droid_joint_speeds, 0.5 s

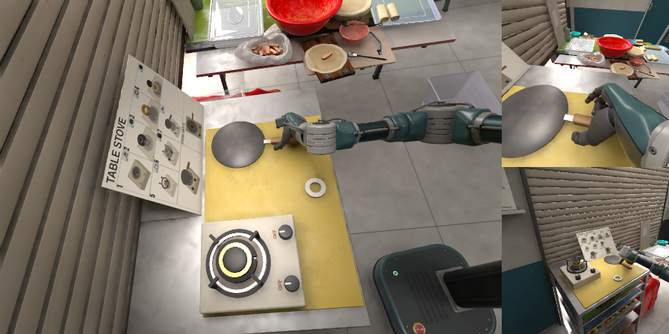R joints 16 45 -4 88 0 -87 118, 544 -548 896, 52 -17 -84, -32 -95 -1, 45, tips 15 6 124, 15 88 126, 6 43 74, -10 40 66, -21 39 59. Torso joints 727. Base. Camera 638 -76 1622, 1 -47 -88, -97 19 -12

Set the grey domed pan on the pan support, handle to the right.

[0.06, -0.04, -0.09, -0.15, -0.04, 0.10, 0.06, 0.83, 0.002, 0.036, -0.005, 0.003, -0.041, -0.006, 0.000, 0.000, -0.003, 0.000, 0.000, -0.004, 0.000, 0.000, -0.003, -0.001, 0.000, 0.000, 0.000]
